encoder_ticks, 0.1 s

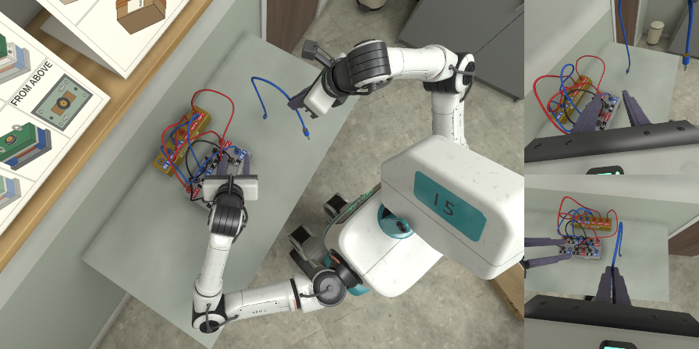R joints 137 8 -81 66 -69 102 51, 451 13 440, 39 14 -91, 26 -96 -4, 5. L joints 89 63 -45 116 -81 86 16, 468 205 316, 54 -46 -71, -65 -76 0, 50. Torso joints 325. Base. Camera 249 290 1085, 17 -14 -97, -65 -76 0
3608,2138,1121,2794,1268,3214,2623,5,3066,2770,1537,3366,1123,3029,2227,50,325,0,0,2048

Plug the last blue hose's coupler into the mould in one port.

3618,2153,1152,2759,1257,3209,2499,0,3054,2773,1538,3376,1125,3018,2221,56,325,0,0,2048
